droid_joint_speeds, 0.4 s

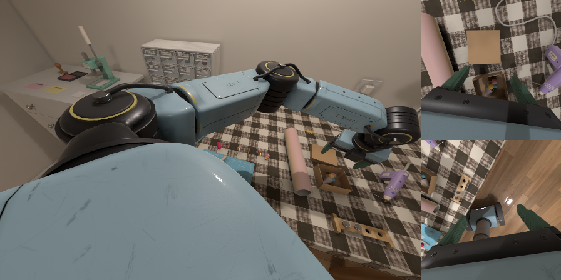R joints 91 43 -78 103 -86 102 -120, 445 -198 233, 0 0 -100, 0 -100 0, 110. L joints 86 14 -99 63 -108 74 -105, 613 110 85, 30 13 -95, 35 -93 -1, 91. Torso joints 216. Camera 59 70 498, 33 60 -73, 88 -48 0

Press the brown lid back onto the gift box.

[0.00, 0.00, 0.00, 0.00, 0.00, 0.00, 0.00, 0.00, -0.06, -0.17, -0.06, -0.57, -0.15, -0.06, 0.23, 0.00, 0.000]
